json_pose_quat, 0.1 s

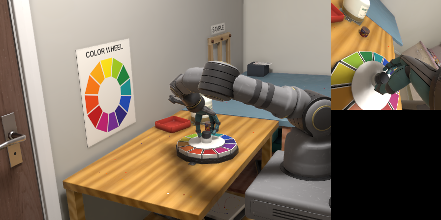R 439 -164 70, 1 1 -100, -46 -89 -1, 42, tips 13 11 104, 18 66 105, 3 66 105. Base. Camera -119 1016 552, 50 -82 -29, -86 -51 -6
{"arm": {"position": [0.439, -0.164, 0.070], "rotation": [0.007, -0.971, 0.239, -0.003], "gripper": 0.042, "thumb": [0.013, 0.011, 0.104], "index": [0.018, 0.066, 0.105], "middle": [0.003, 0.066, 0.105]}, "base": [0.000, 0.000, 0.000]}

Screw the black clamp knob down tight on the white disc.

{"arm": {"rotation": [0.001, -0.996, -0.090, 0.000], "gripper": 0.041, "thumb": [0.012, 0.012, 0.104]}}
